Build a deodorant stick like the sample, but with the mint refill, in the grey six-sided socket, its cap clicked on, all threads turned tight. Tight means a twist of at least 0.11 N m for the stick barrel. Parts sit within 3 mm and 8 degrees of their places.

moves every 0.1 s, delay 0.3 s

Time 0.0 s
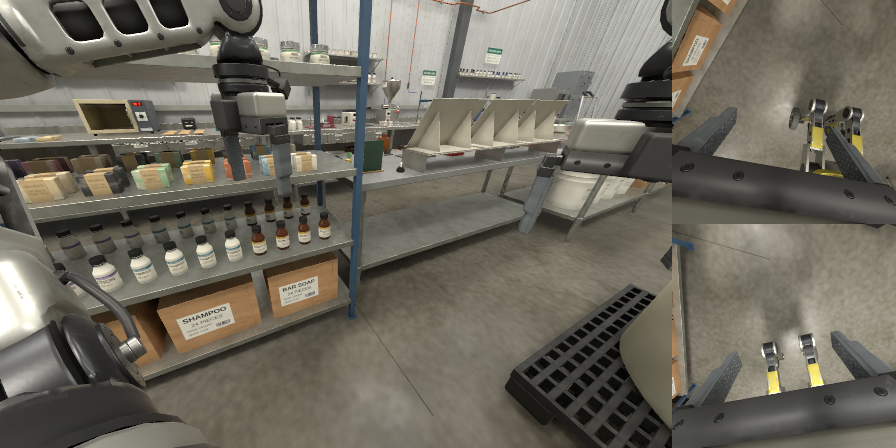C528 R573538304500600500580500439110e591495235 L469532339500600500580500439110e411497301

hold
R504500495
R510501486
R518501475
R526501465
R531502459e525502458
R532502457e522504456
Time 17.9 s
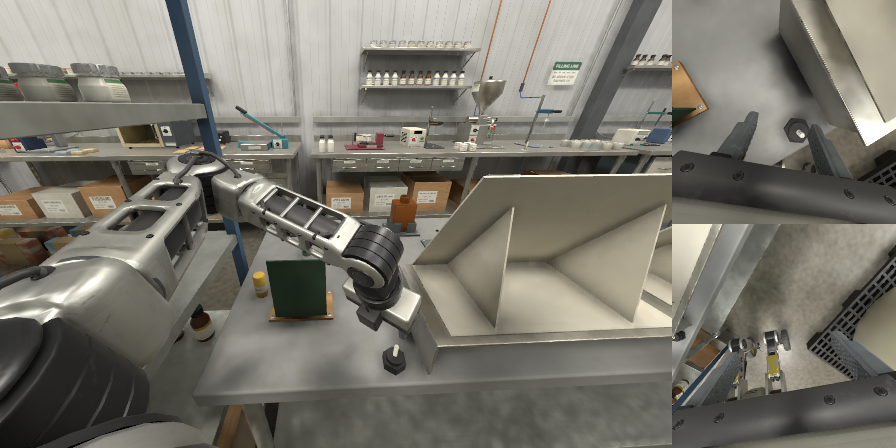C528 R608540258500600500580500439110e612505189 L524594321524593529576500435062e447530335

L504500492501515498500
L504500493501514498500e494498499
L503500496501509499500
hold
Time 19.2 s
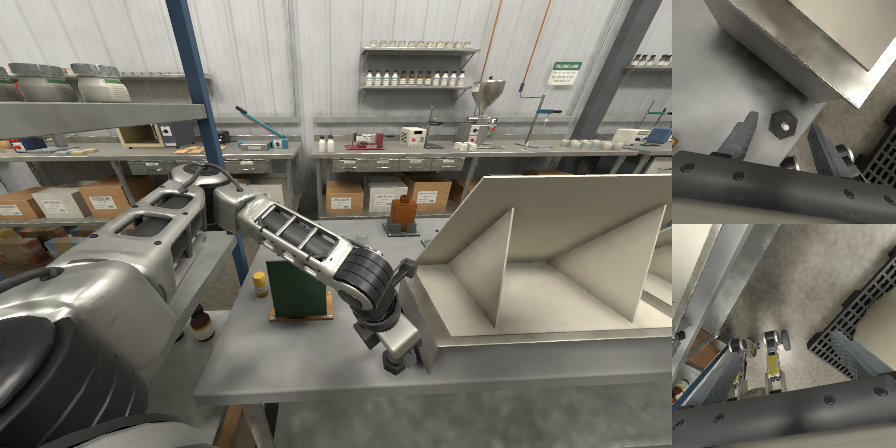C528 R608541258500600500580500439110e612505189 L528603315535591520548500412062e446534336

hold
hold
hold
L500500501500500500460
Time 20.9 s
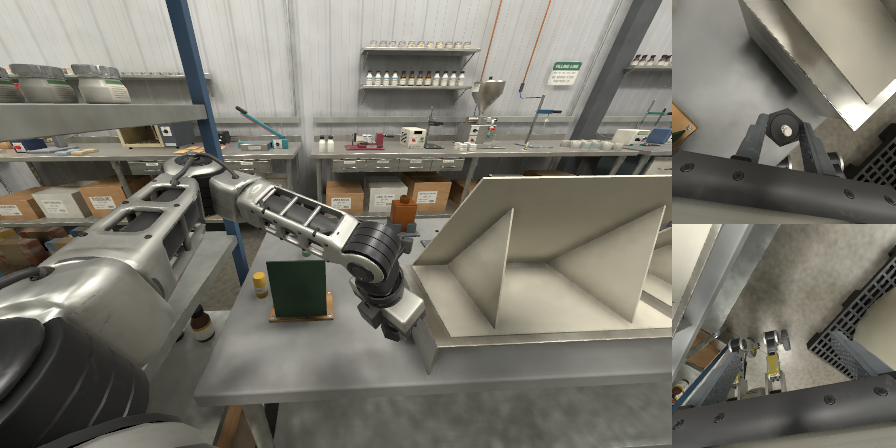C528 R608541258500600500580500439110e613505189 L527593322529593523565499424039e446530335

L495499541500484501500
L495499541501484501500e503498500
L496498541501484501500e505495500
L496497540501484501500
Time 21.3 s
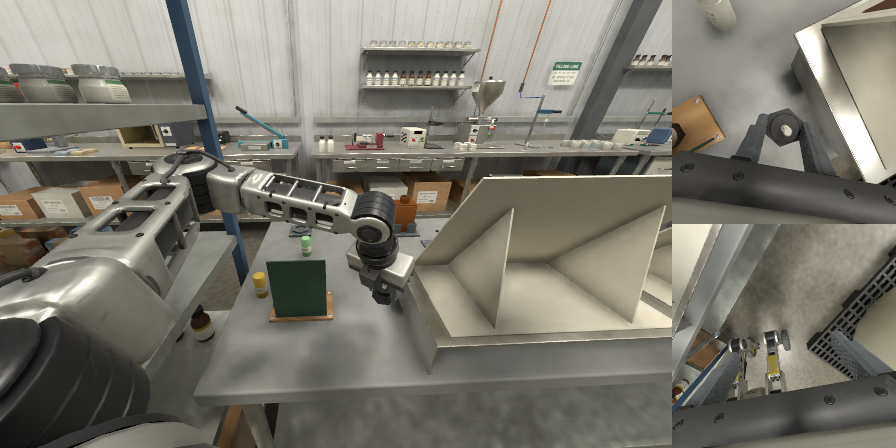C528 R608541258500600500580500439110e613505189 L525590340520594528582499442039e443530335

L495498540501484500500
L495498541502484500500
L495498541502484500500
L495498540502484500500
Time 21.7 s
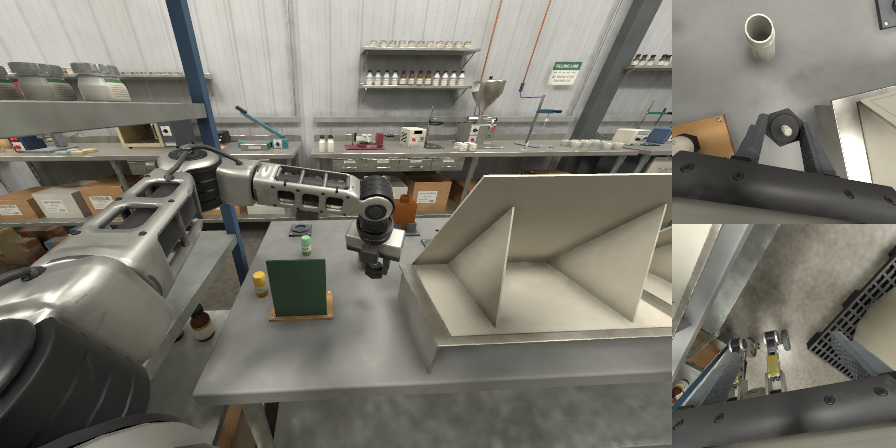C528 R608540258500600500580500439110e612505189 L523589358511594532593501464039e445528335

L495498540503484499500
L496498541504484499500
L496498537503486499500
L497498529503489499500
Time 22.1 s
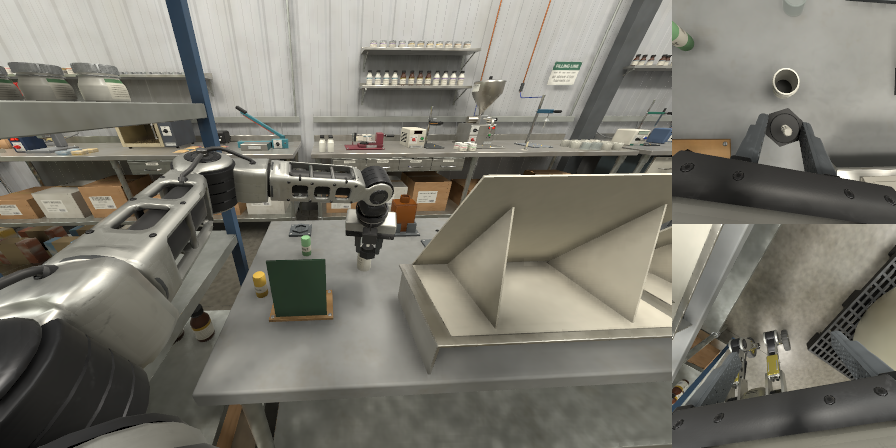C528 R608540258500600500580500439110e612505189 L521588376503593536599502488039e449529336

L498498519503493500500
L499499508e505498500
Le502496500
hold
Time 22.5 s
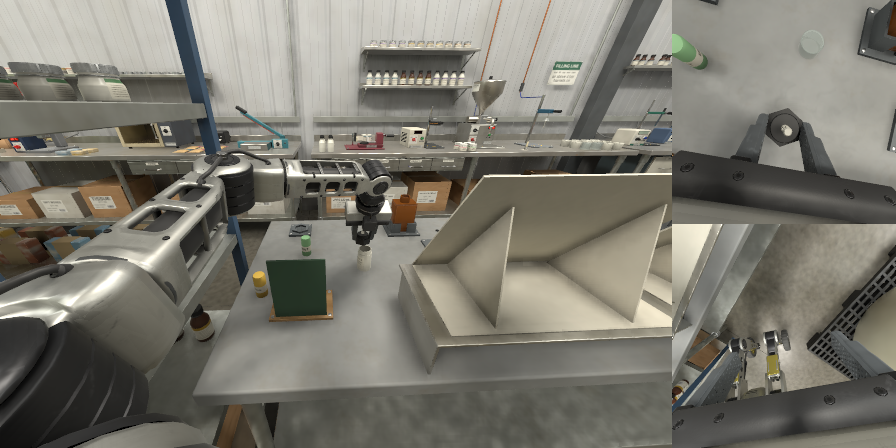C528 R608540258500600500580500439110e612505189 L519587390497592540600500508039e456530336

hold
L499500500
R500500499 L497500499 B501500498
R501500498 L494500498 B503500495
R502500497500501500500 L493500497500499500500 B505500492
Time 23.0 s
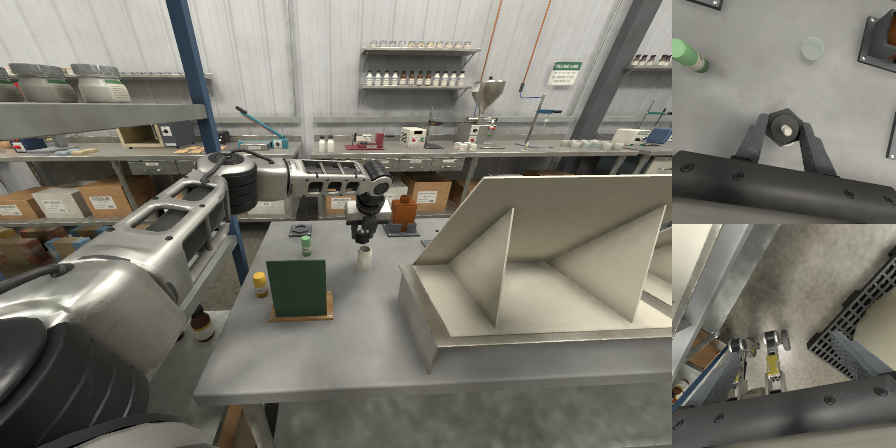C528 R608541258500600500580500439110e612505189 L519588391496591541600501509039e457530336

R502500496 L490500496 B507500490
R501500495500501500500 L487500494499498500500 B508500488
R501500496500501500500 L483500493499498500500 B509500486
R501500496500501500500 L480500493500498500500 B511500484
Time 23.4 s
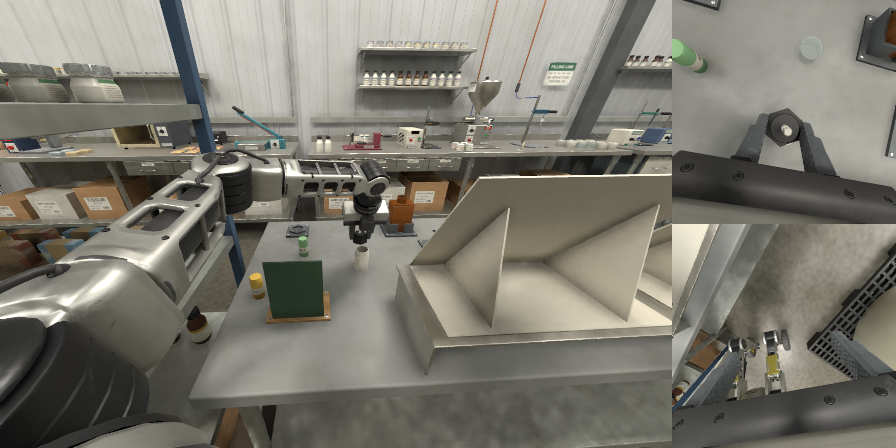C528 R608541257500600500579500439110e613506188 L517588391496591541600501509039e455530336

R501500497500501500500 L476500492500497500500 B512500482
R501500497500501500500 L474500492500497500500 B513500480
R501500497 L472500491500496500500 B513499479
R501500497 L470500489500496500500 B514499479
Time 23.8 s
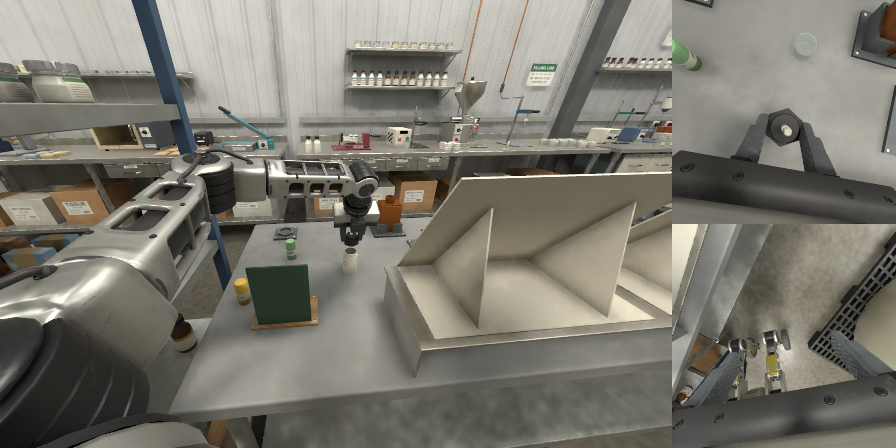C528 R609541255500600500578500438110e613506186 L510588388495591541599500512039e447530335

R501500498500501500500 L467500488500496500500 B515500478
R500500499 L466501489499496500500 B515500477
L466501489499495500500e472502488 B515500477
R500500499 L466500487500495501500e472501486 B515500477
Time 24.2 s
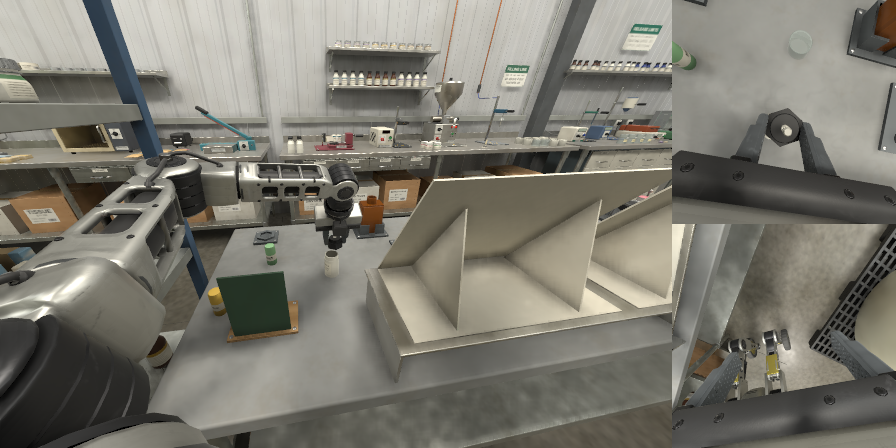C528 R609541254500600500578500437110e613507185 L497588383493591541598500517039e435531333

L466500486500496501500 B515500477
L467500486499496500500 B515499478
R500500501 L468500486499495500500 B514499480
R500500501 L469500487500495500500 B513500481
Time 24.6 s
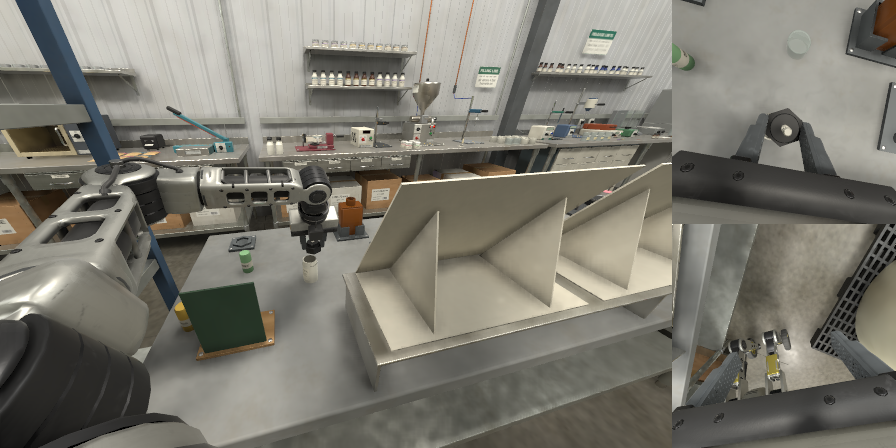C528 R609541254500600500577500436110e613507185 L482587378490591540597500524039e422532327

R499500502500499500500 L470500488500496500500 B512500482
R499500503 L473500488500497500500 B511500483
R500500503 L476500488500497500500 B509500485
R499500503 L478500490500496500500 B508500488
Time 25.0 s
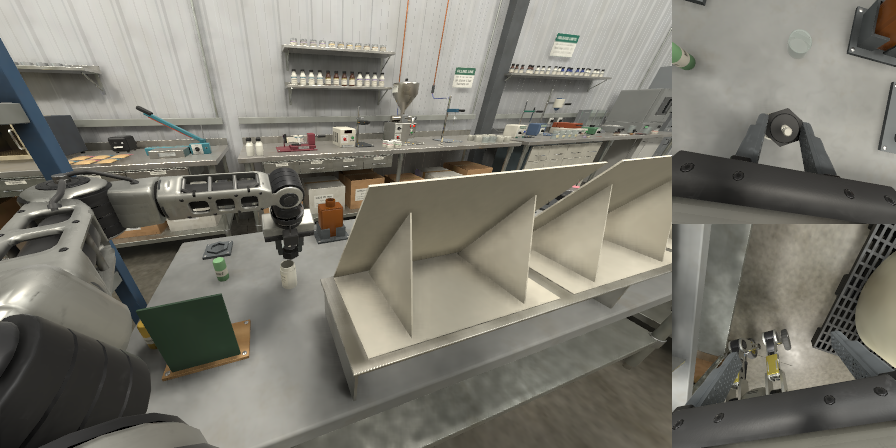C528 R609540254500600500577500436110e613507185 L468587372487591539595500531039e410535319

R498500503500499500500 L480500491500496501500 B507500490
R499500504 L484500493 B505500492
R499500504500499500500 L488500495500498500500 B503500495
R498499503500498500500 L491500496 B502500497
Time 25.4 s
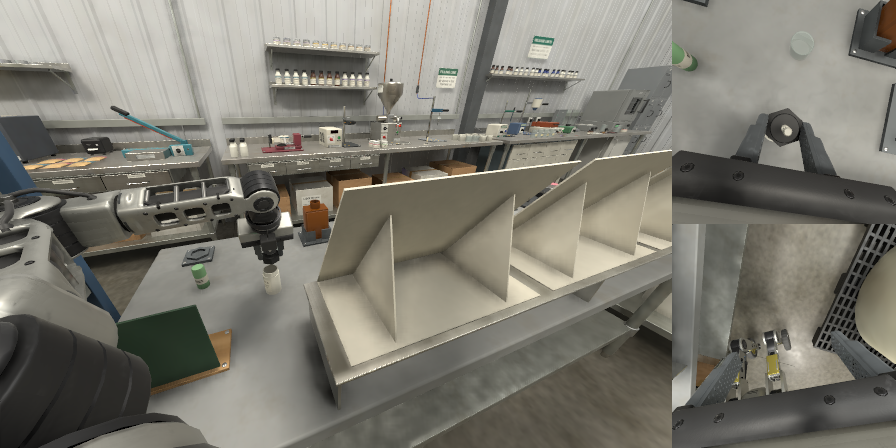C528 R609540255500600500578500437110e613506186 L457587367486591538594500535039e401539311

R498500504 L493500497500499500500
R499500504 L495500498500499500500
R499500503 L496500499500499500500
hold
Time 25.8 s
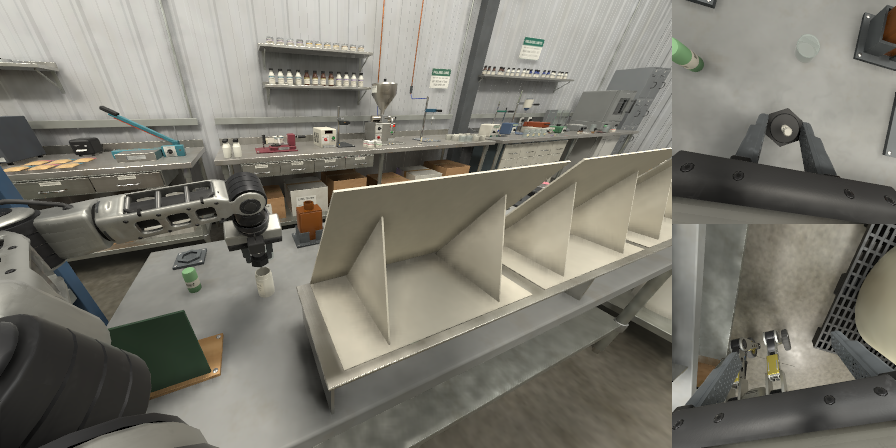C528 R608540257500600500579500439110e613506188 L451587364484591538592500538039e398541307

R500500500500499500500
R501500500
hold
hold
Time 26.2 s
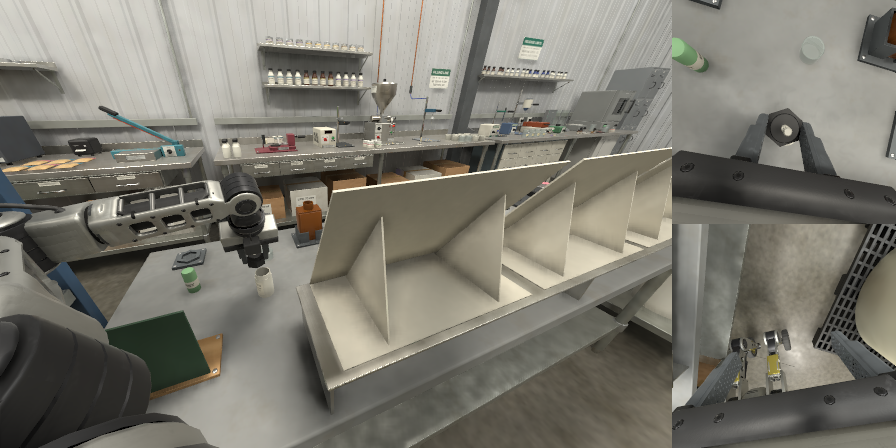C528 R608540258500600500579500439110e613506189 L449587364484591537592500539039e397542305

hold
L490501505
L479501510
L467502516
L458503521
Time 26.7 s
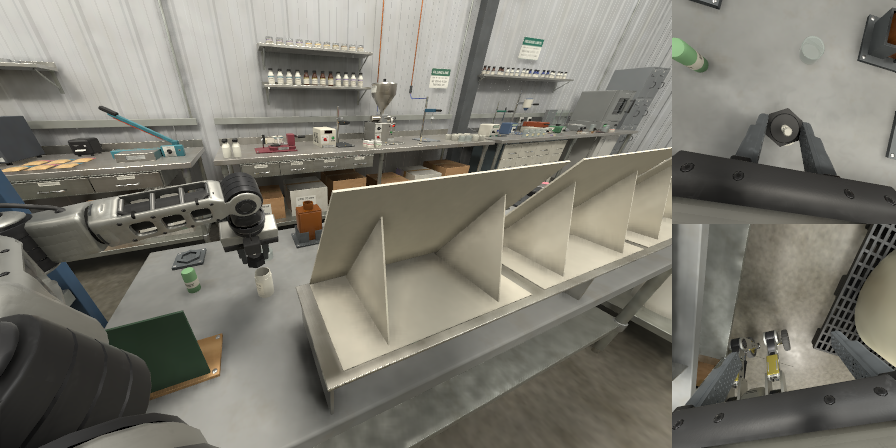C528 R608540258500600500580500440110e613506189 L449587364484591537592500539039e397542305

L453504523500501500500
L452503523e494506488
L452503524e496505492
L453503524e498504495
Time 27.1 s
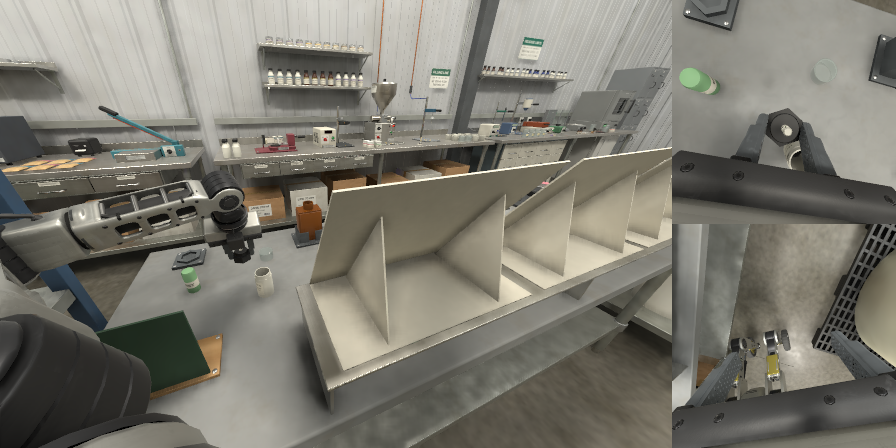C528 R608540258500600500580500440110e613506189 L436588370484591537592500539039e393543299

L453503524
L452503524501501500500
L452504524
L453504523
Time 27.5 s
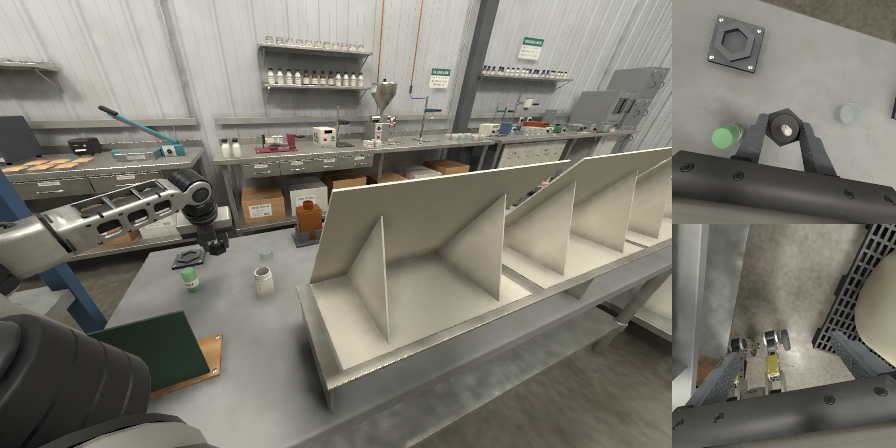C528 R608540258500600500580500440110e613506189 L415590381484592537592500538039e392545296

L455508523500501501500
L459513522
L474517514
L489518506
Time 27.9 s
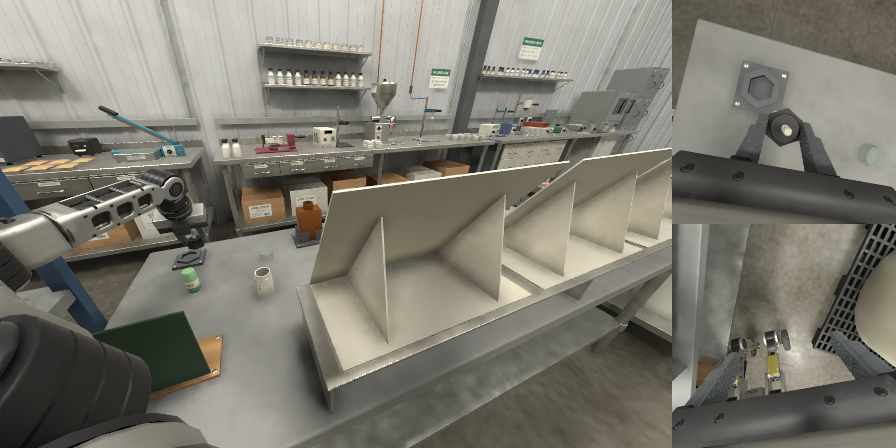C528 R608540258500600500580500440110e613506189 L393592391485592538593500538039e393544299

L497512503
hold
L501501500
hold
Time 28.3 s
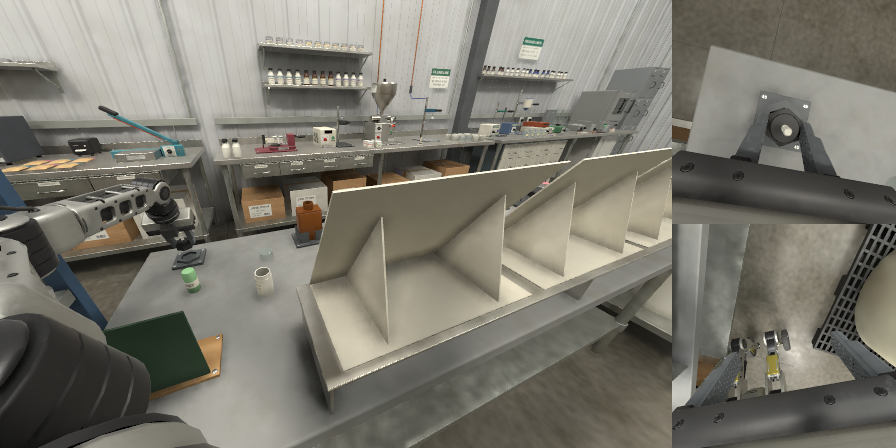C528 R608540258500600500580500440110e613506189 L381599397485591538593500537039e397542305

L501501500
L501506500
L500511500
L500513500
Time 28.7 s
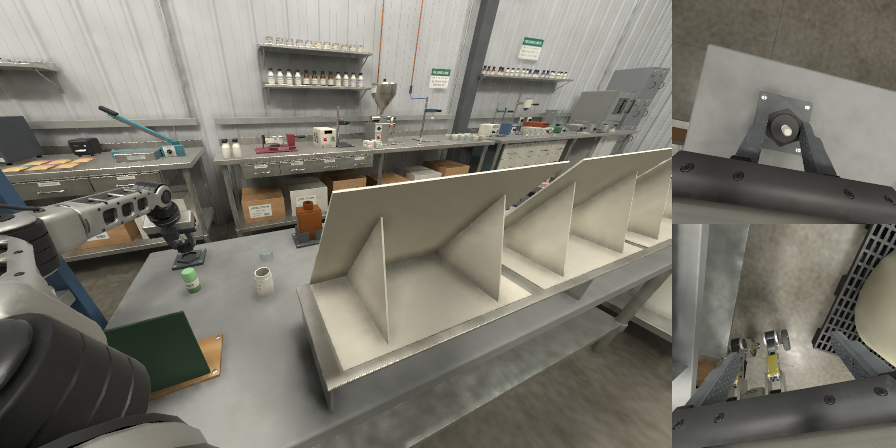C528 R608540258500600500580500440110e613506189 L381600397485591538593500537039e397542305

L501513500
L500511500
L499509500
L500505500
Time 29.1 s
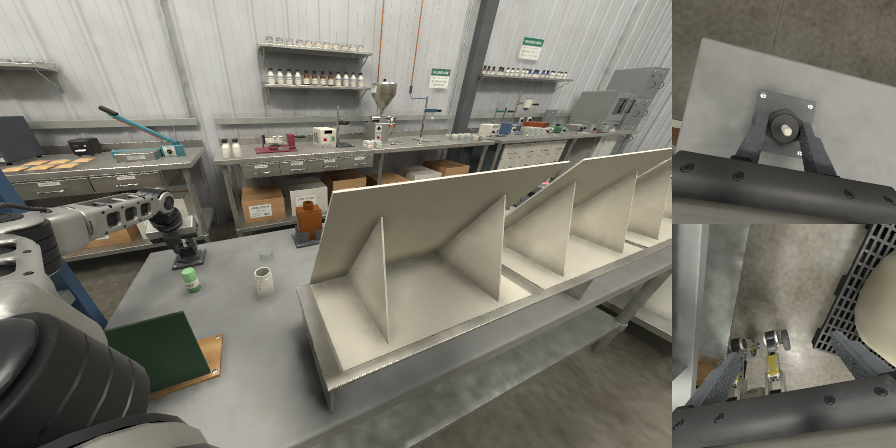C528 R608540258500600500580500440110e613506189 L381605397485591538593500537039e398542306

hold
hold
hold
L500500500500500500525
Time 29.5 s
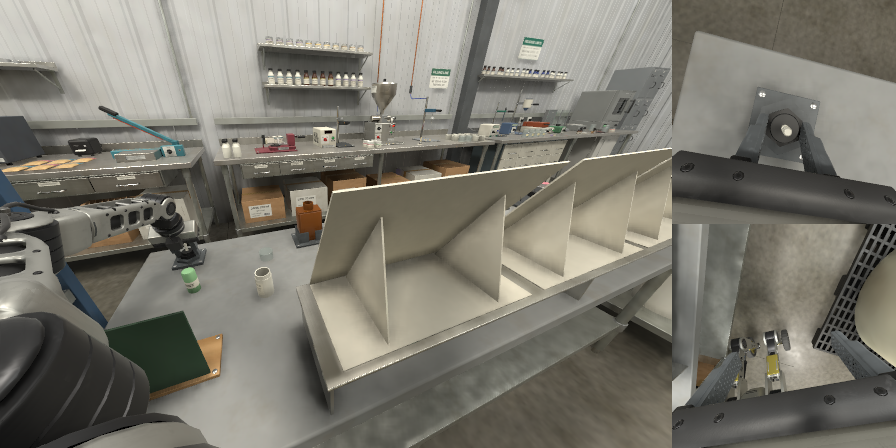C528 R608540258500600500580500440110e613506189 L381608397485591538593500537039e398542307

hold
hold
hold
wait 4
L500496500
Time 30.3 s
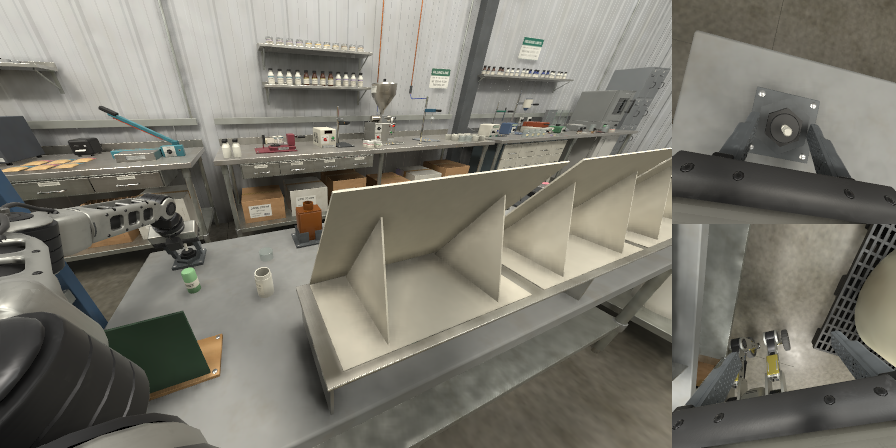C528 R608540258500600500580500440110e613506189 L381608397485591538593500537064e398542307

L500489500
L503481495
L509474486499500499500e488507480
L516474477e485512475
L521481469499500500500
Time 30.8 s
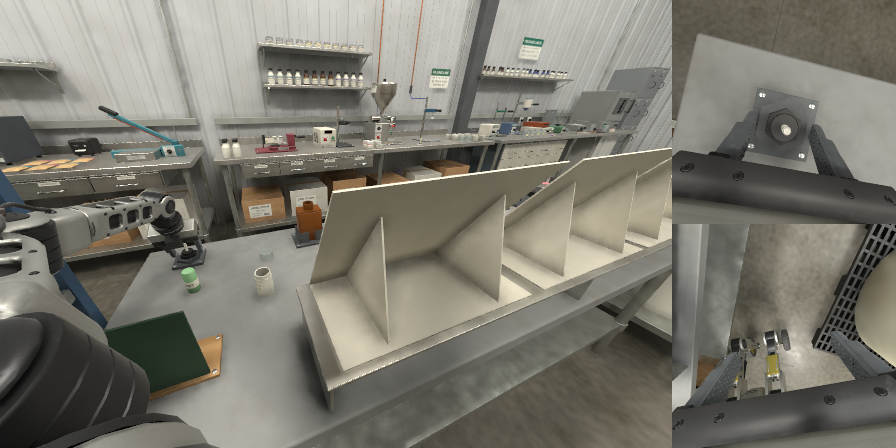C528 R608540258500600500580500440110e613506189 L381606397485591538593500537064e398542306

L524487464499500500500
L524491461
L525493462498500499500
L524494463
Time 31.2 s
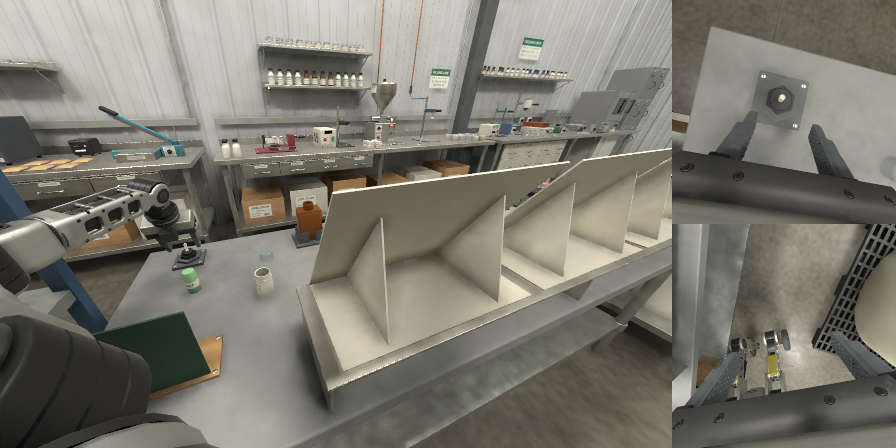C528 R608541258500600500580500440110e613506189 L387596388485592537593500537064e392546296

L521495469
L516497477e497505487
L510499486498500499500
L504500494
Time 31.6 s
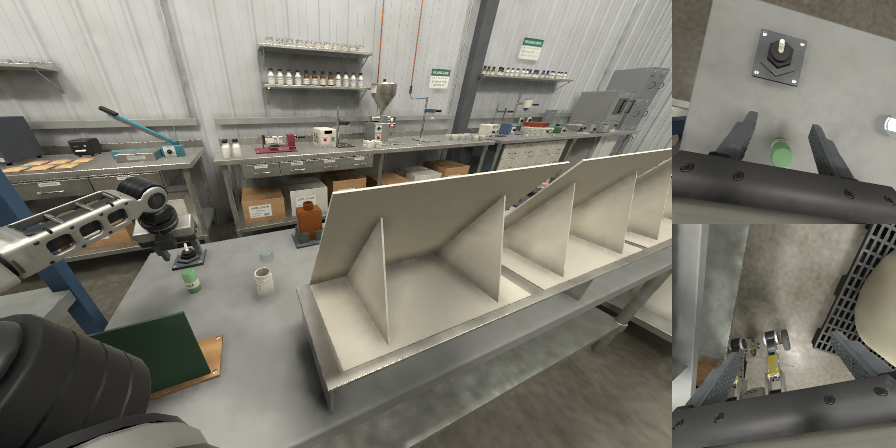C528 R608541258500600500580500440110e613506189 L398592372486592536593500537064e387549283

hold
L500501500500500500500
hold
hold
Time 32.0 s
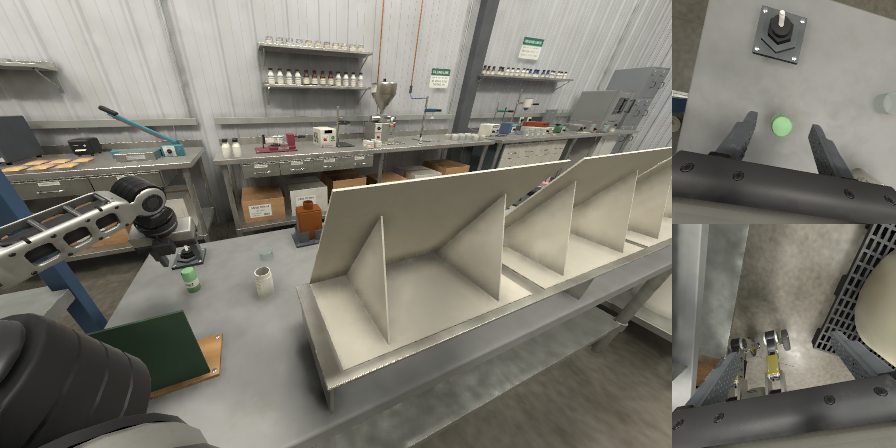C528 R608540258500600500580500440110e613505189 L402590365486593535593500537064e386550279

L500506500
L500513500
L500520500
L501523500
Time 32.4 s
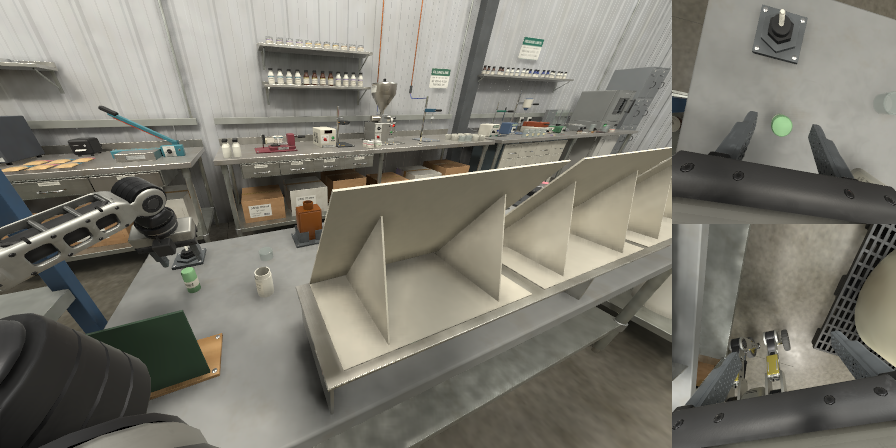C528 R608540258500600500580500440110e613505189 L402590365486593535593500537064e386550278

L500521500
L500515500
L500507500
hold
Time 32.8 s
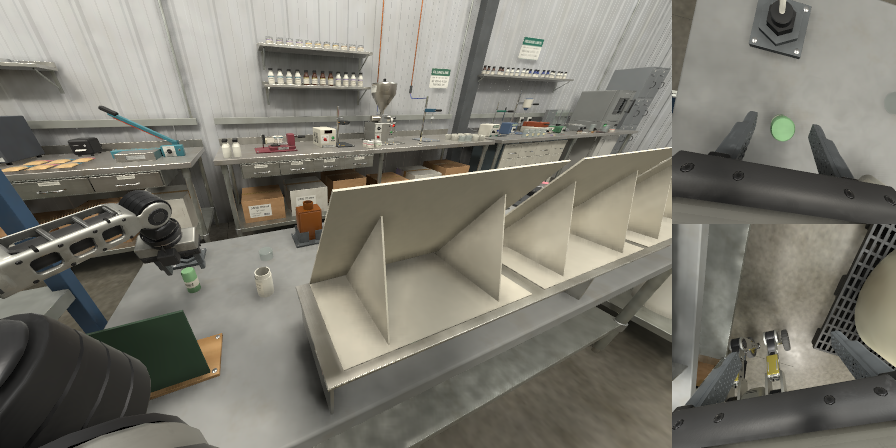C528 R608540258500600500580500440110e613506189 L403598365486593535593500537064e386549278

hold
L500500499500500500460
L500500500500500500460e501505500
L500500500500500500460e501505500
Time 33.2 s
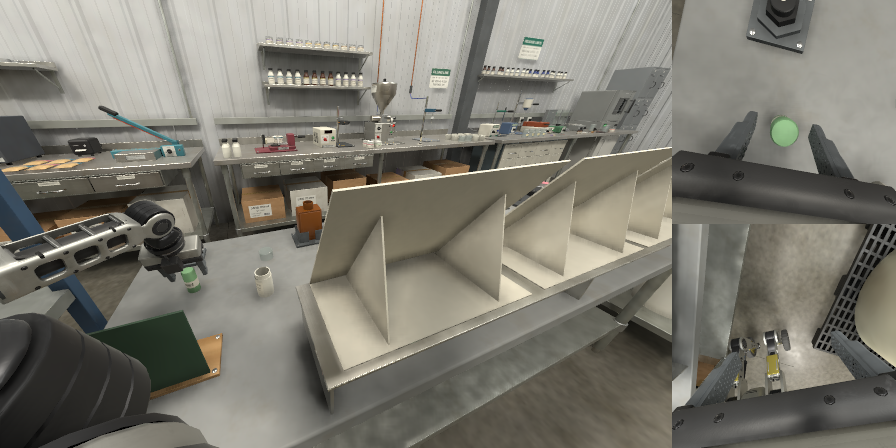C528 R608540258500600500580500440110e613506189 L403602365486593535593500537064e386549278

L500500500500500500466
L500499500
L500491500
L500480501
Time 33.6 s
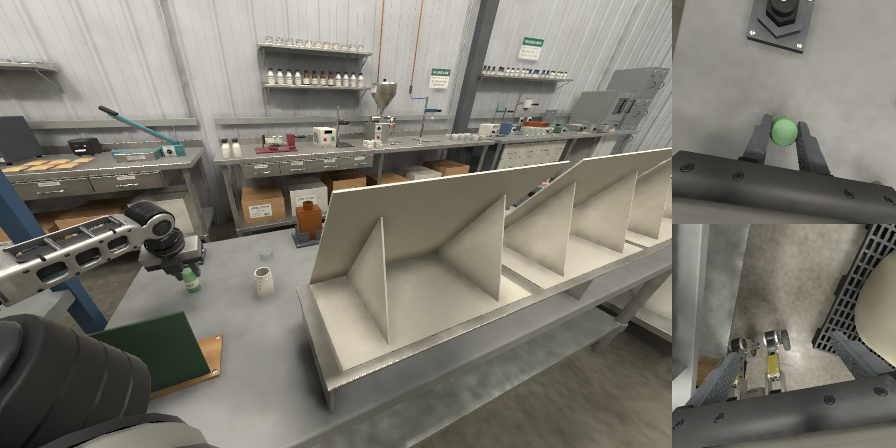C528 R608540258500600500580500440110e613506189 L403602365486593535593500537030e386551278

L498466504
L494459509
L486464521
L479474534e508493529
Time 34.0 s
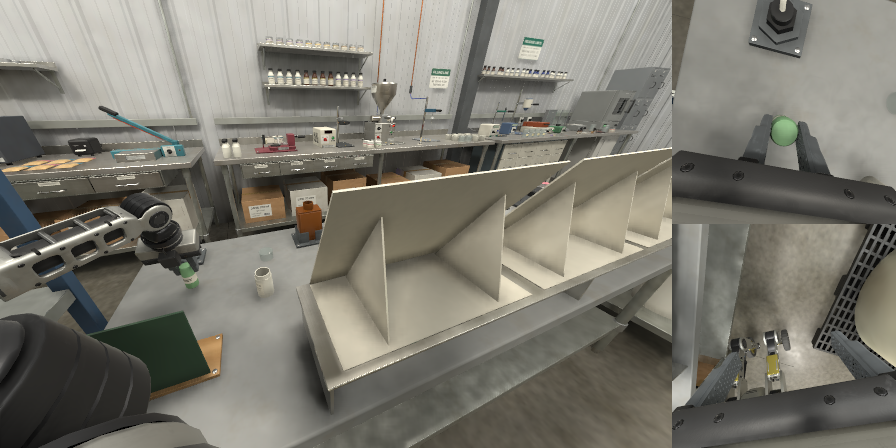C528 R608540258500600500580500440110e613506189 L402596365486593535593500537029e386550278

L474486541e511493533
L472493543
L472496542
L473497540
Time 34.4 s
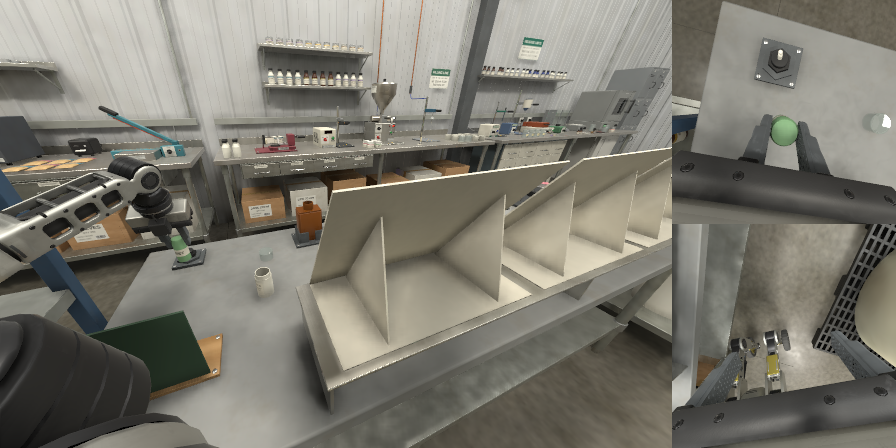C528 R608540258500600500580500440110e613506189 L395582376487593534593500537029e388547286

L479498532
L485499522
L491499512
hold
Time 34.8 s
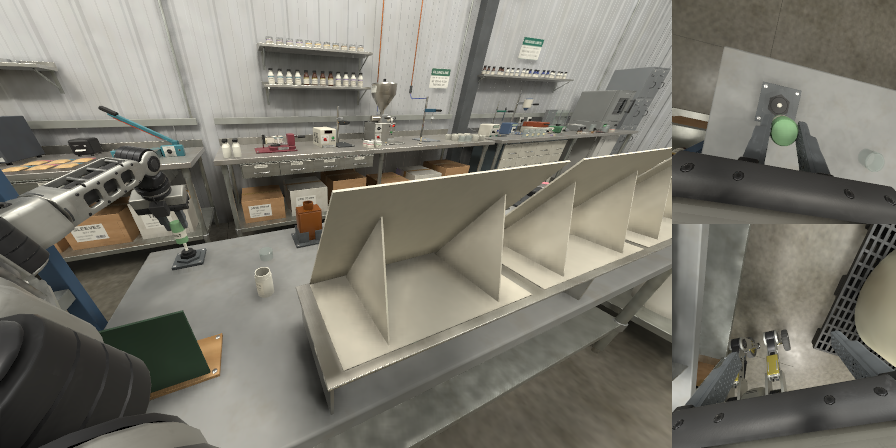C528 R608540258500600500580500440110e613506189 L384581394487593534593500537029e395542302

hold
hold
L500508500
L500516500
